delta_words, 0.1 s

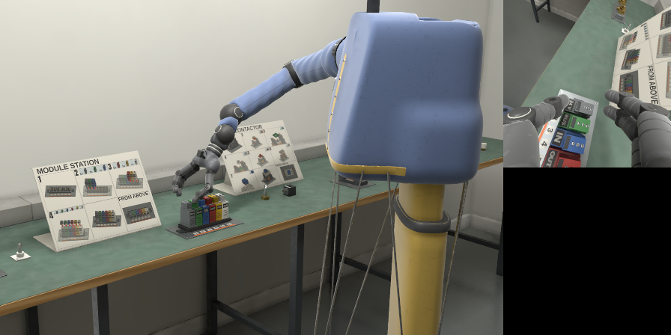R -228 711 2333, -50 75 -42, -79 -20 57, 61, tips 0 -43 177, 15 40 178, -15 41 178. Base. Camera 853, 0 25 97, 100 -1 0

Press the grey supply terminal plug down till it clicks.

R left 2 up 4 away 1 tipaway 0 open 1t500500500i500500500m500501500 B500500500
